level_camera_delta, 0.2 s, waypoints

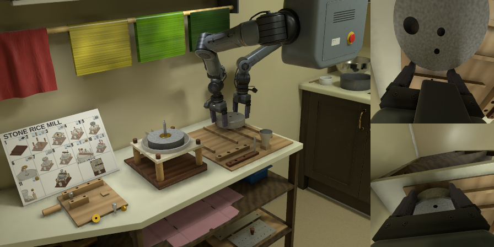R 275 717 1870, -6 100 -5, 61 0 -79, 80. L 141 718 1770, 6 100 4, 58 0 -81, 81. Base. Camera 776, -2 37 93, 100 6 0

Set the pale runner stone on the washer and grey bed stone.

R487490489497500504499 L514490509504500496498
